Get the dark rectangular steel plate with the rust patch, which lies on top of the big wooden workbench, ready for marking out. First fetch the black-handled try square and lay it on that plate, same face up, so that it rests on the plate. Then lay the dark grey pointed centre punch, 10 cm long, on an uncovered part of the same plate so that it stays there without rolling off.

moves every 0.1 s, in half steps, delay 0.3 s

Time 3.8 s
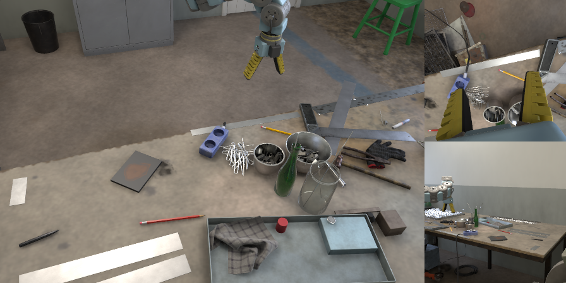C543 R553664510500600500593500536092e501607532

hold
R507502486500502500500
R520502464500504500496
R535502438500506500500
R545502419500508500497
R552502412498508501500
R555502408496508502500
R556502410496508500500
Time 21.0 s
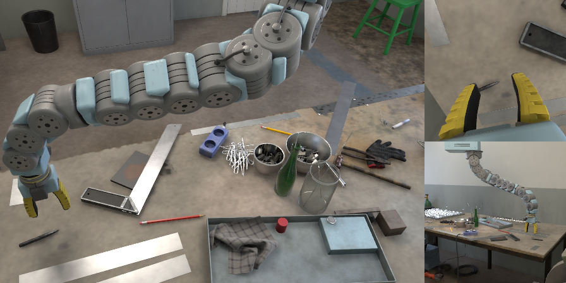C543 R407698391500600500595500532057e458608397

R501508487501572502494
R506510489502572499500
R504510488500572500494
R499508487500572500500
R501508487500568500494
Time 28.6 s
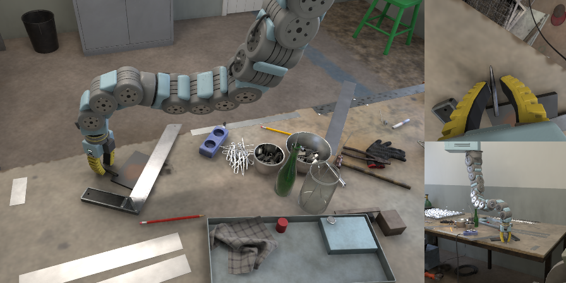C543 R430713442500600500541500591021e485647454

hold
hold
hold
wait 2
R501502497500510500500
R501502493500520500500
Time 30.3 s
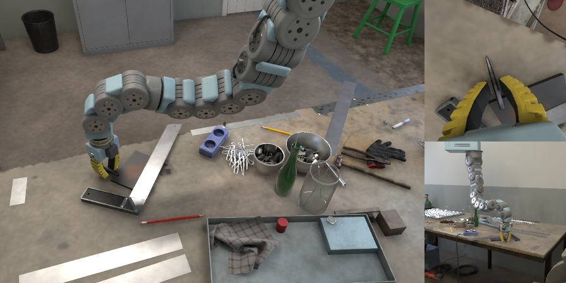C543 R432713439500600500556500583011e488648451

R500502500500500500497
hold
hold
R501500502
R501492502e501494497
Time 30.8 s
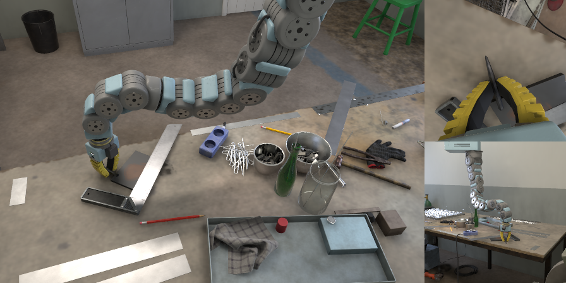C543 R432713439500600499556500583007e488648451

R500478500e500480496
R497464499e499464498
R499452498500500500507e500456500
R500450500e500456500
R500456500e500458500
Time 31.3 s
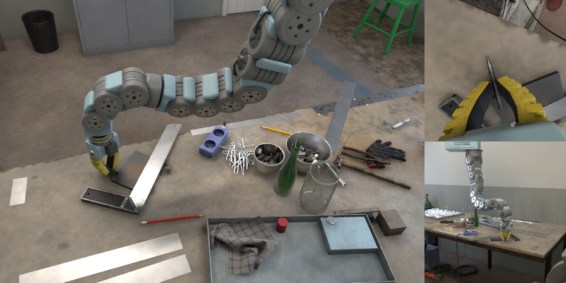C543 R432710439500600500556500583009e488646451

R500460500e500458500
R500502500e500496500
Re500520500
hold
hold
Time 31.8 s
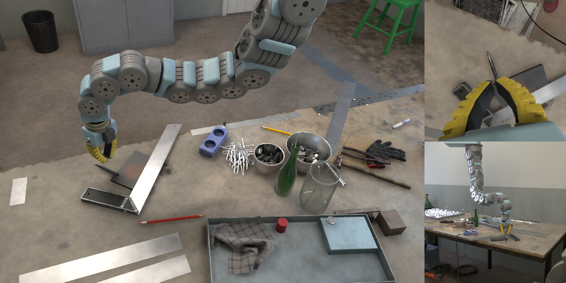C543 R432698439500600499556500583004e488635451

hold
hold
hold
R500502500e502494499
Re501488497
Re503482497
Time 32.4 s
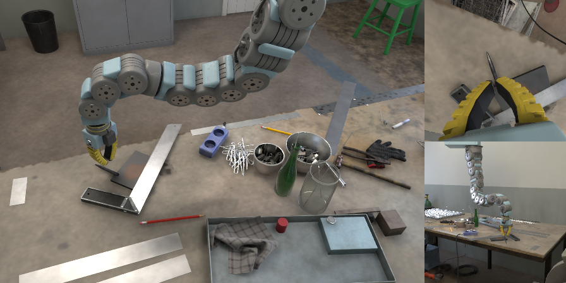C543 R432701439500600500556500583004e488637451

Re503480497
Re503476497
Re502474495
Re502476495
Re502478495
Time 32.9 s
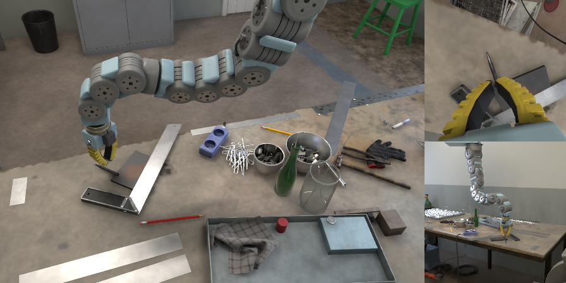C543 R432701439501600499556500583004e487633450

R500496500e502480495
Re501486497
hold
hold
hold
